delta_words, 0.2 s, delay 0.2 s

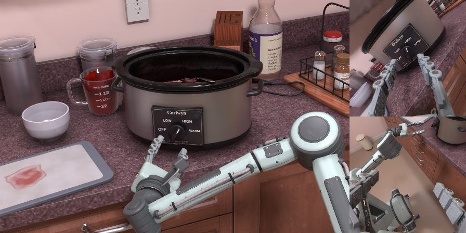R 431 399 851, -77 64 1, 30 35 89, 116. L -45 599 1002, 19 0 98, 84 52 -17, 47. Camera 1581, -3 46 89, 100 6 0

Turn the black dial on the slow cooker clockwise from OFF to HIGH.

R right 0 L left 9 near 48 tipaway 0
